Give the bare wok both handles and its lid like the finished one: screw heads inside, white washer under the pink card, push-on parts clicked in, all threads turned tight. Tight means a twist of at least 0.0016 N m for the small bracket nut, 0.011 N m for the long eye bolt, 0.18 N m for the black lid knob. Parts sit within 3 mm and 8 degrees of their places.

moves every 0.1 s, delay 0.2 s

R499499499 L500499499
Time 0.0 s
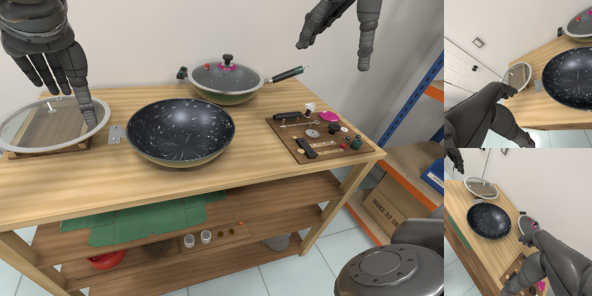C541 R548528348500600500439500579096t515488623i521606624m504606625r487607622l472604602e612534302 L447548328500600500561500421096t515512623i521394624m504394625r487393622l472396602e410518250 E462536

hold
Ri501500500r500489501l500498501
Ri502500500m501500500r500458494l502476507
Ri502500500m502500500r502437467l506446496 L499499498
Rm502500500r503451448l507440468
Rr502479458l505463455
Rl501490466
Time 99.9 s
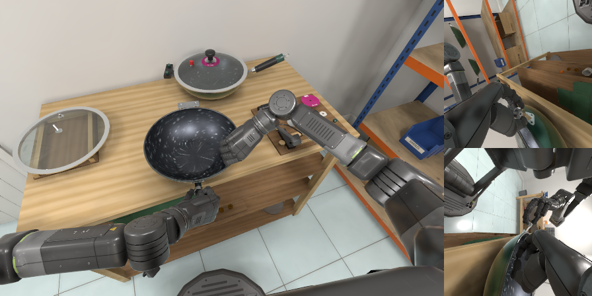C552 R504633347444577530453500412000t517535606i519554608m507544567r490541559l479540554e591596299 L486633314487549586405469503018t516472624i524441625m505437625r490457556l478458551e393598265 E490552

R501499498
Lt498478493m500515493
hold
hold
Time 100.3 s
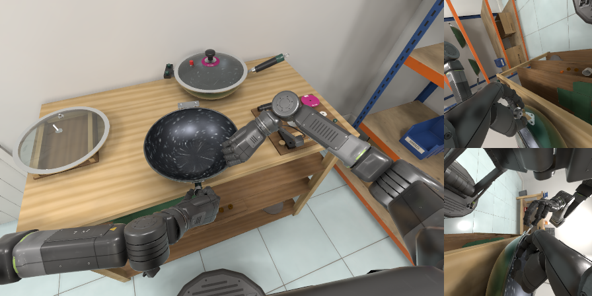C552 R506633346444577530453500412000t517535606i519554608m507544567r490541559l479540554e592596299 L486633314487549586405469503018t516472624i524441625m505437625r490457556l478458551e393598265 E490552

hold
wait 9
R499499500
hold
hold
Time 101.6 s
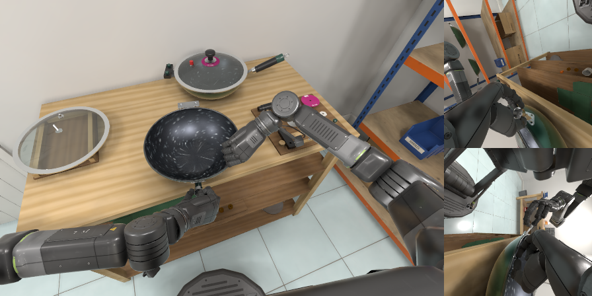C552 R506633346444577530453500412000t517535606i519554608m507544567r490541559l479540554e592596299 L486633314487549586405469503018t515472624i524441625m506437625r490457556l478458551e393598265 E490552

hold
R502499498501500500500
R504499497501501501500
hold
R502498498500500500500
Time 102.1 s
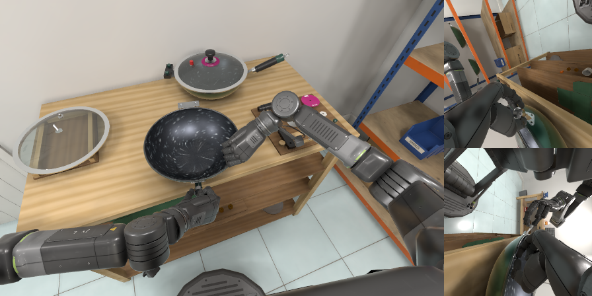C552 R506633346444577530453500412000t517535606i519554608m507544567r490541559l479540554e593596298 L486633314487549586405469503018t515472624i524441625m506437625r490457556l478458551e393598265 E490552

R501497498
R501497499
R501498499
R501498499
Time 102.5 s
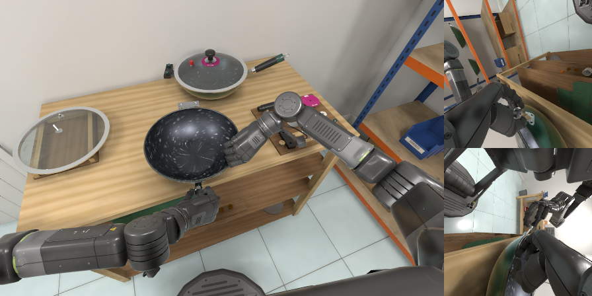C552 R507632346443577531452500412000t517535606i519554608m507544567r490541559l479540554e594596298 L486633314487549586405469503018t515472624i524441625m506437625r490457556l478458551e393598265 E490552

R501498498
R501497498
hold
R501498499
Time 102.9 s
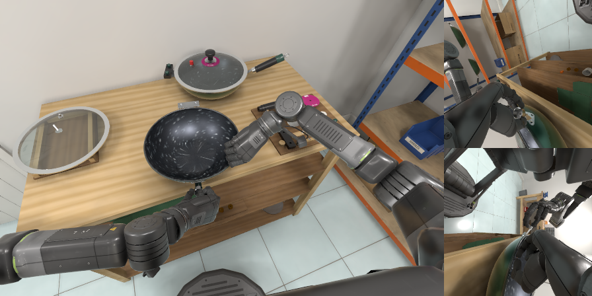C552 R507632345443577531452500412000t517535606i519554608m507544567r490541559l479540554e594596297 L486633314487549586405469503018t515472624i524441625m506437625r490457556l478458551e393598265 E490552

hold
R500499499
hold
hold
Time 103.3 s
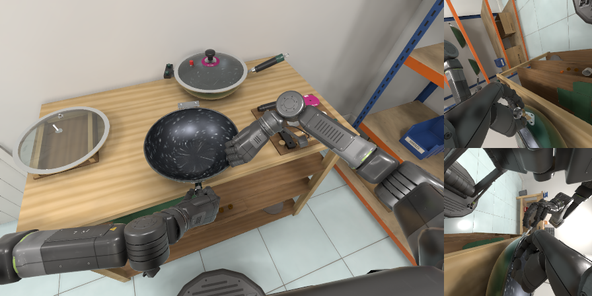C552 R508632345443576531452500412000t517536606i519553608m507544566r490541559l479540554e595596297 L486633314487549586405469503018t515472624i524441625m506437625r490457556l478458551e393598265 E490552

hold
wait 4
R499498500
R498496500
R496492502
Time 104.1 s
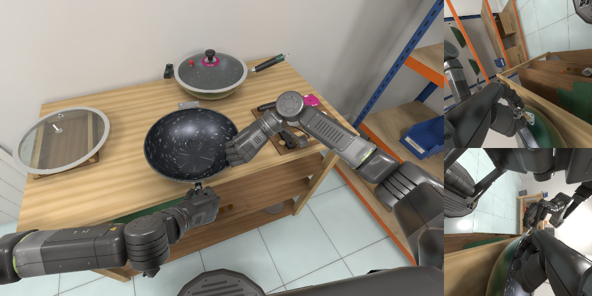C552 R508631345443577531452500412000t517536606i519553608m507544566r490541559l479540554e595596297 L486633314487549586405469503018t515472624i524441625m506437625r490457556l478458551e393598265 E490552

R494489504
R494486507
R496483509500501500500
R501482512498504501500
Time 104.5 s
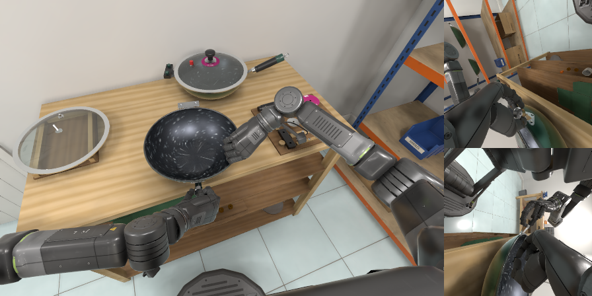C552 R506629347443577531452500412000t517536606i519553608m507544566r490541559l479540554e593595299 L486633314487549586405469503018t515472624i524441625m506437625r490457556l478458551e393598265 E490552

R506485515496507501500
R513491515494510501500i501497498
R517498513493513502500
R520501512492514502500e513498493
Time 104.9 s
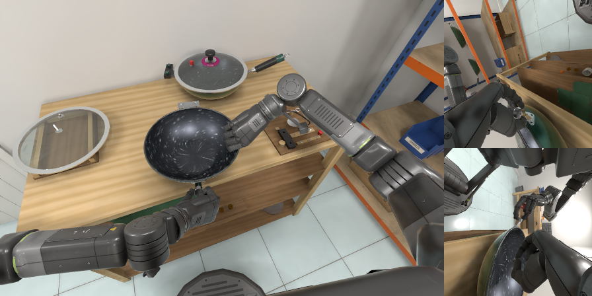C552 R507622353445577532446496416000t517536606i519553608m507544566r490541559l479540554e592593302 L486633314487549586405469503018t515472624i524441625m506437625r490457556l478458551e393598265 E490552

R519502510492514502500e513497494
R519501511492514502500e511498493
R519502511492514502500
R519501512492514501500
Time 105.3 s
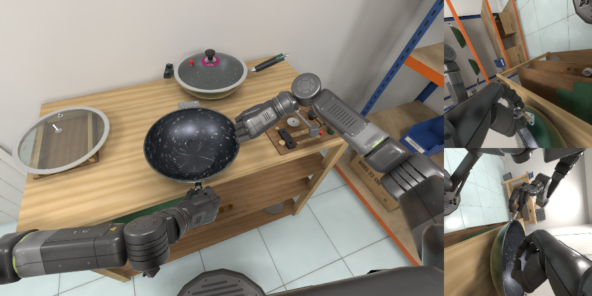C552 R516623358449580533431485429000t517536606i519553608m507544566r490541559l479540554e596592299 L486632314487549586405469503018t515472624i524441625m506437625r490457556l478458551e393598265 E490552

R519502512492514501500
R519500512493514502500
R518501512493514502500
R518502512492514502500
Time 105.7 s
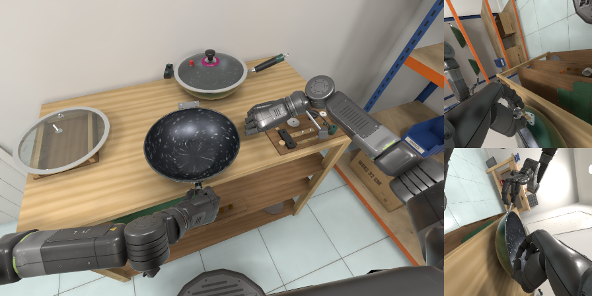C552 R524624364454582533419476447000t517536606i519553608m507544566r490541559l479540554e600592297 L486633314487549586405469503018t515472624i524441625m506437625r490457556l478458551e393598265 E490552

R519501512492514502500
R519501511492513501500
R519501512492513501500
R518501512492514502500
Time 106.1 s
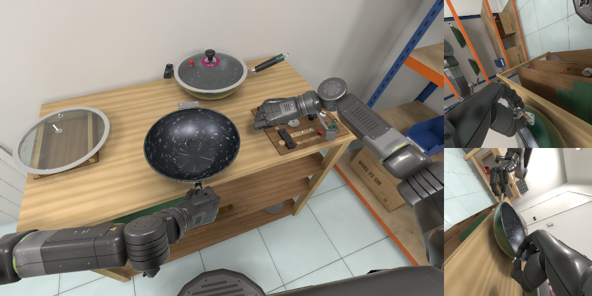C552 R532625369458585532411468468000t517536606i519553608m507544566r490541559l479540554e603592294 L486633314487549586405469503018t515472624i524441625m506437625r490457556l478458551e393598265 E490552

R519501512492514502500
R520503511492514501500
R520504511493514501500
R521506511493514501500e507496497
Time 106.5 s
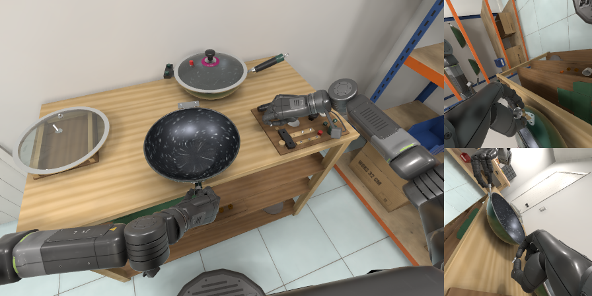C552 R541626374462588530408463490000t517536606i519553608m507544566r490541559l479540554e604591293 L486633314487549586405469503018t515472624i524441625m506437625r490457556l478458551e393598265 E490552

R522507510492514502500
R523510510492514502500
R523512509492514502500
R524513508492514501500
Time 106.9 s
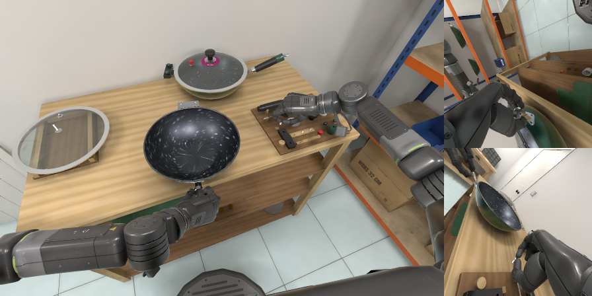C552 R550629379466590526409461513000t517536606i519553608m507544566r490541559l479540554e607589292 L486632314487549586405469503018t515472624i524441625m506437625r490457556l478458551e393598265 E490552

R524512508493513501500
R522512508493513501500
R519511507494512501500
R516512505495510501500
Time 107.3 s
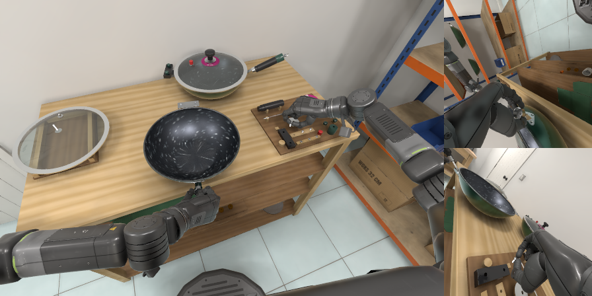C552 R562636383468592522416462538000t517536606i519553608m507544566r490541559l479540554e607590291 L486632314487549586405469503018t515472624i524441625m506437625r490457556l478458551e393598265 E490552

R513512504496507501500
R508513502497504500500
R503512501
R500510500
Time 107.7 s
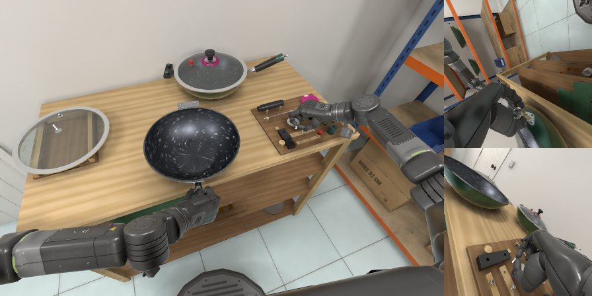C552 R567641385469593520421463549000t517536606i519553608m507544566r490541559l479540554e607591291 L486632314487549586405469503018t515472624i524441625m506437625r490457556l478458551e393598265 E490552

R499506499
R499503499
R499502499500501500500
hold
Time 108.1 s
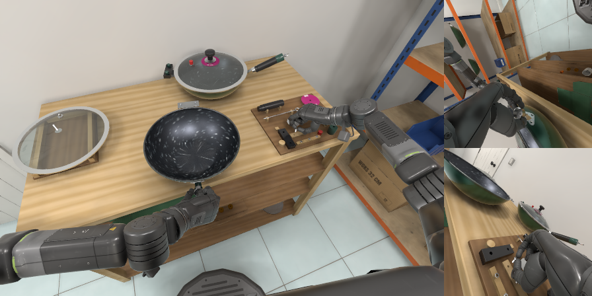C552 R568646385470593519421464550000t517536606i519553608m507544566r490541559l479540554e604592292 L486632314487549586405469503018t515472624i524441625m506437625r490457556l478458551e393598265 E490552

hold
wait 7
R500500499
R500502499
R499503500
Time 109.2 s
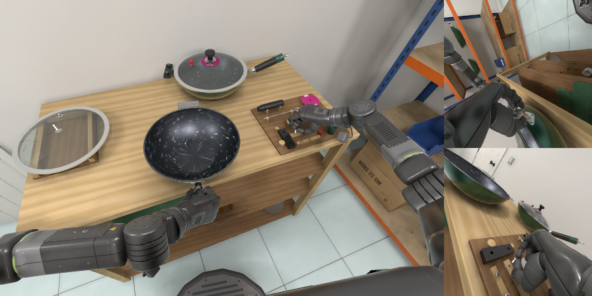C552 R568646385470593519421464550000t517536606i519553608m507544566r490541559l479540554e604593292 L486632314487549586405469503018t515472624i524441625m506437625r490457556l478458551e393598265 E490552

R499504500
R499503500
R500503499
R499502499
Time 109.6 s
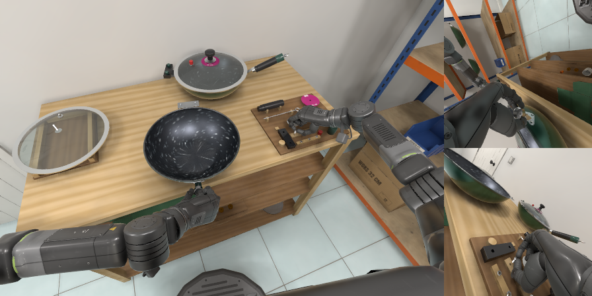C552 R568648385470593519421464550000t517536606i519553608m507544566r490541559l479540554e603593292 L486632314487549586405469503018t515472624i524441625m506437625r490457556l478458551e393598265 E490552

R499501499
Lt500478493i499505499m500516492
hold
hold
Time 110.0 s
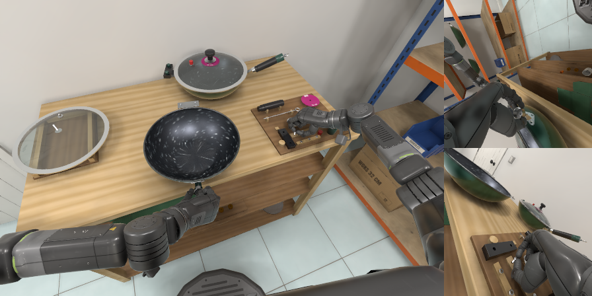C552 R568649385470593519421464550000t517536606i519553608m507544566r490541559l479540554e602594292 L486632314487549586405469503018t515472624i524441625m506437625r490457556l478458551e393598265 E490552

hold
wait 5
R499499499
Rt501502500
R499500499
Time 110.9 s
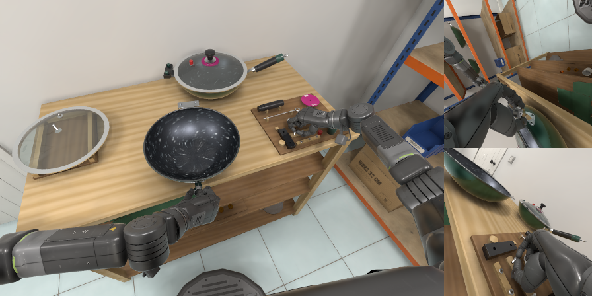C552 R568649385470593519421464550000t517536606i519553608m507544566r490541559l479540554e602594292 L486632314487549586405469503018t515472624i524441626m507437625r490457556l478458551e393598265 E490552

R499500499
R499500499
R499500499
R499501499
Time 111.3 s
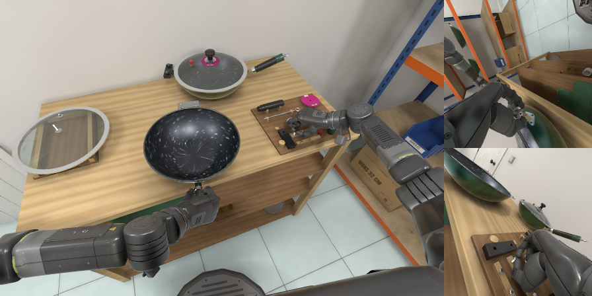C552 R568650385470593519421464550000t518536606i519553608m507544566r490541559l479540554e602594292 L486632314487549586405469503018t515472624i524441626m507437625r490457556l478458551e393598265 E490552

hold
R499502499
hold
hold
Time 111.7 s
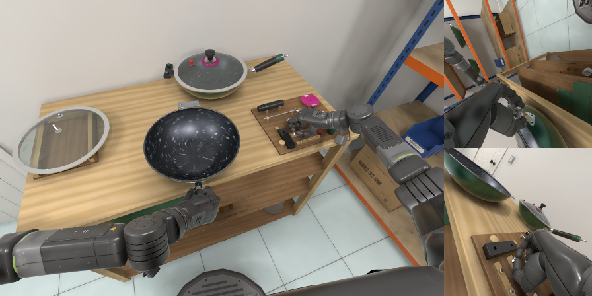C552 R568650386470593520421464550000t518536606i519553608m507544566r490541559l479540554e602594293 L486632315487549586405469503018t515473624i524441626m507437625r490457556l478458551e393598265 E490552

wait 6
Lt501478493i498505498
hold
hold
R499501498
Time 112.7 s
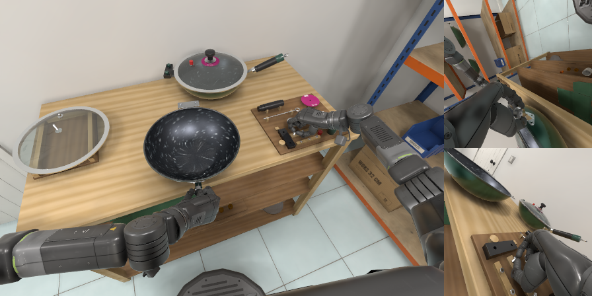C552 R568650386470593520421464550000t518536606i519553607m507544566r490541559l479540554e602594293 L486632315487549586405469503018t515473624i524441626m507437625r490457556l478458551e393598265 E490552

R499500498
R499499499
R499498499
R500498499
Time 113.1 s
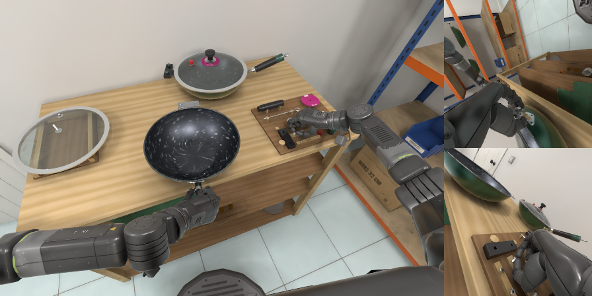C552 R568650385470593520421464550000t518536606i519553607m507544566r490541559l479540554e602594293 L486632315487549586405469503018t516473624i523441625m507437625r490457556l478458551e393598265 E490552

Ri500498499
hold
Rt500502499m500500501
hold
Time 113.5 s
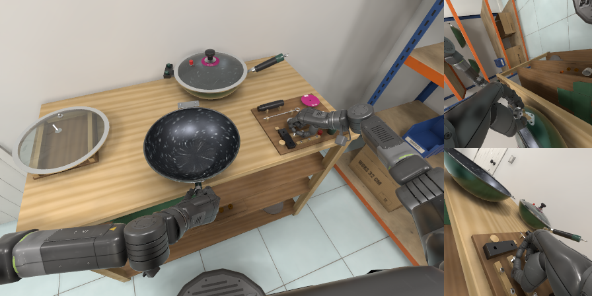C552 R568650385470593519421464550000t518537606i519552607m507544566r490541559l479540554e602594292 L486632314487549586405469503018t516473624i523441625m507437625r490457556l478458551e393598265 E490552

hold
hold
hold
hold
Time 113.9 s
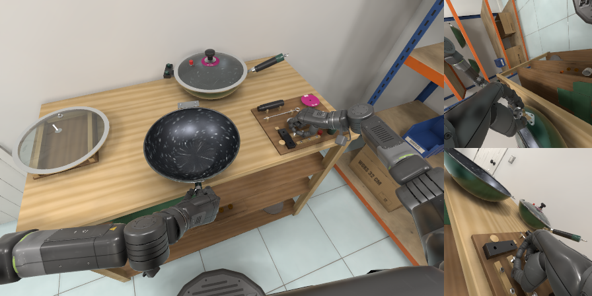C552 R568650385470593519421464550000t518537606i519552607m507544567r490541559l479540554e602594292 L486632314487549586405469503018t516473624i523441625m507437625r490457556l478458551e393598265 E490552

R500498500
R500498501t500503499
R500498501m500500499
hold
Ri500497499
hold
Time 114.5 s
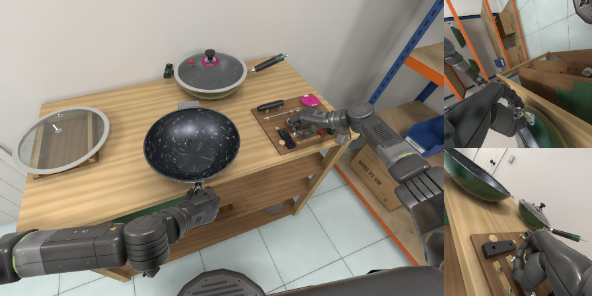C552 R569649386470593519421464550000t518537606i519553607m507544567r490541559l479540554e602594293 L486632314487549586405469503018t516473624i523441625m507437625r490457556l478458551e393598265 E490552

R499499500
hold
hold
hold
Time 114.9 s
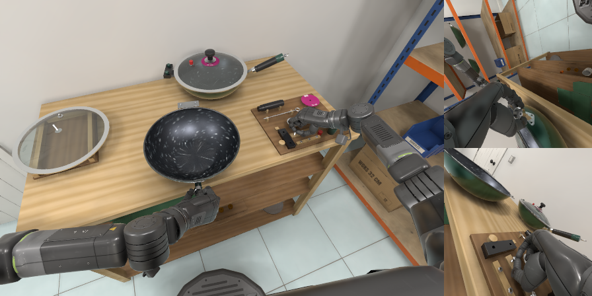C552 R568650386470593519421464550000t518537606i519552608m507544566r490541559l479540554e602594293 L486632314487549586405469503018t516473624i523441625m507437625r490457556l478458551e393598265 E490552

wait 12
R499499498
hold
R499499499
hold
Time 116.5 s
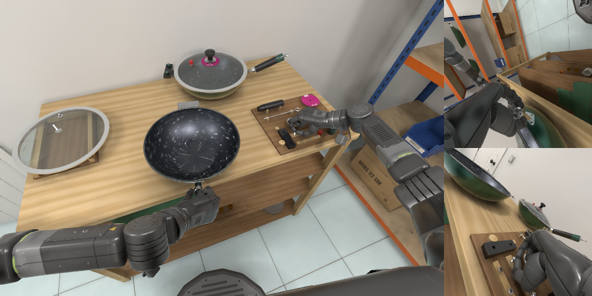C552 R568650386470593519421464550000t518537606i519552608m507544566r490541559l479540554e602594293 L486632314487549586405469503018t516473624i523441625m507437625r490457556l478458551e393598265 E490552

Lt499478492i500505498
hold
hold
Lt500478493i499503499
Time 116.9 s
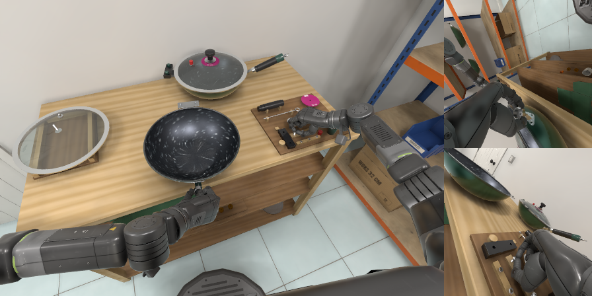C552 R568650386470593519421464550000t518537606i519552608m507544566r490541559l479540554e601594293 L486632314487549586405469503018t515473624i524441625m507437625r490457556l478458551e393598265 E490552

hold
hold
hold
hold
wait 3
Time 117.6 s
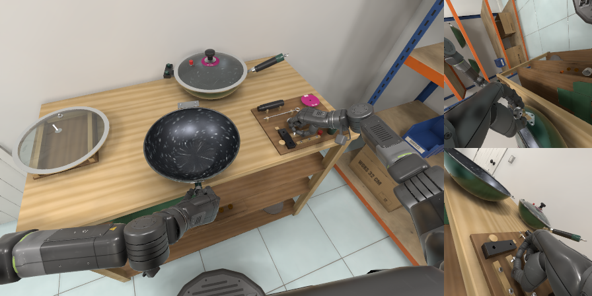C552 R568650386470593519421464550000t518537606i519552608m507544566r490541559l479540554e601594293 L486632314487549586405469503018t515473624i524441625m507437625r490457556l478458551e393598265 E490552

R499499499
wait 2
R499500499
hold
R499500498
R499500498
hold
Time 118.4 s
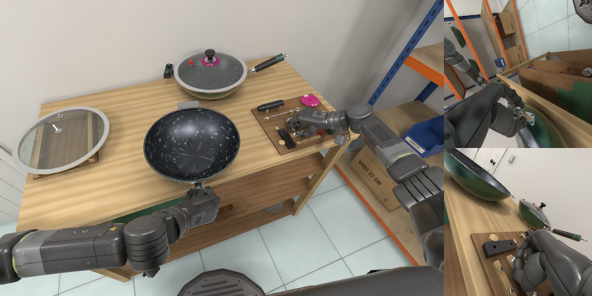C552 R568650386470593519421464550000t518537606i519552608m507544566r490541559l479540554e601594293 L486632314487549586405469503018t515473624i524441625m507437625r490457556l478458551e393598265 E490552

hold
hold
hold
hold
